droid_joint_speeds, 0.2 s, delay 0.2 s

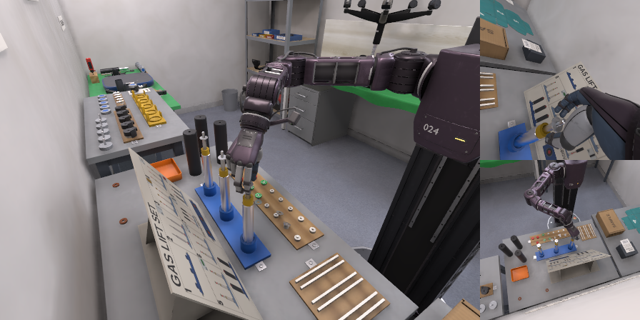R joints 88 48 -85 95 81 -56 10, 572 -132 225, 3 0 -100, 78 62 3, 35, tips 12 15 105, 20 63 106, 5 63 106, -9 35 52, -19 34 47. Torso joints 648. Base. Camera 775 243 561, -37 -76 -54, -89 45 -2

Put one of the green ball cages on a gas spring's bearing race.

[0.28, -0.04, 0.15, -0.03, 0.16, -0.35, 0.10, 0.57, 0.000, 0.000, 0.000, 0.000, 0.000, 0.000, 0.000, 0.000, 0.000, 0.000, 0.000, 0.006, 0.003, -0.001, 0.005, 0.000, 0.000, 0.000, 0.00]
